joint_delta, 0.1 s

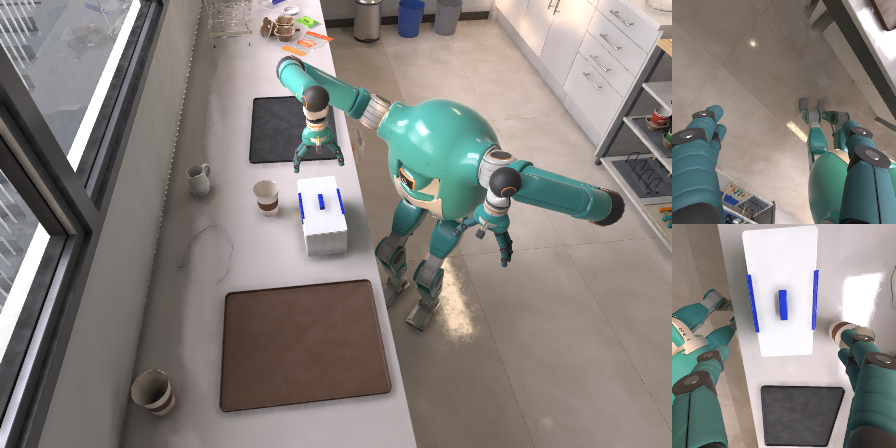R joints 146 83 -85 112 124 -101 105, 409 -214 1088, 0 0 -100, 75 -66 0, 124, tips 0 -71 146, 12 70 147, -12 70 147. L joints 127 104 -67 121 -58 107 -38, 362 325 1064, 0 0 -100, 0 -100 0, 126, tips 0 75 145, 12 -74 147, -12 -74 147. Torso joints 384. Base. Camera 1205 513 2025, -51 -42 -75, -64 77 0

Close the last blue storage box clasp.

done
